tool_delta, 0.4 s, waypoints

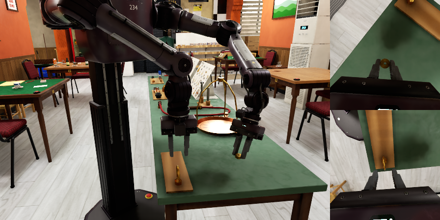R 35 361 666, 0 100 0, 100 0 7, 37. L 264 420 749, -30 93 -23, -61 0 79, 24. Base. Camera 492, -1 31 95, 100 3 0

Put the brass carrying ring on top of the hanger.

R504499529500500500500 L396500468498499506476 B500500500
